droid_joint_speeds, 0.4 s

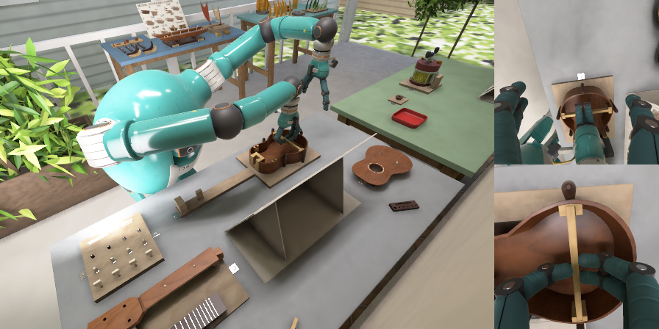R joints 133 -3 -82 52 103 -83 17, 420 261 51, 0 5 -100, 42 91 4, 4, tips 0 -12 129, 12 9 130, -12 9 130. L joints 143 98 -98 101 -69 99 -3, 470 380 198, 0 0 -100, 82 -58 0, 126, tips 0 75 145, 12 -74 147, -12 -74 147. Torso joints 364. Base. Camera 670 -481 646, -37 63 -68, 87 48 -3

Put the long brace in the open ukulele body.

[0.00, 0.00, 0.00, 0.00, 0.00, 0.00, 0.00, 0.98, 0.000, -0.006, 0.000, 0.000, 0.002, 0.003, 0.000, 0.004, 0.003, 0.00, 0.00, 0.00, 0.00, 0.00, 0.00, 0.00, 0.00, 0.000, 0.000, 0.000, 0.000, 0.000, 0.000, 0.000, 0.000, 0.000, 0.000, 0.000, 0.000, 0.000]
